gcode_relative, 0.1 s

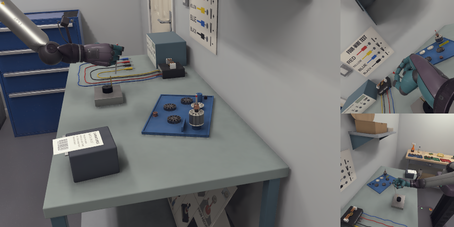R 574 217 184, 73 65 -21, 67 -74 5, 0, tips 18 37 106, 19 52 108, 7 45 64, -10 42 58, -22 41 52. Base. Camera 386 -955 469, 27 86 -42, 95 -32 -4

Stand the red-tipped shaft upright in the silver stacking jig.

G91 G1 X-10.1 Y-0.4 Z-3.6 A1.8 B-1.6 C-0.5 S0.0
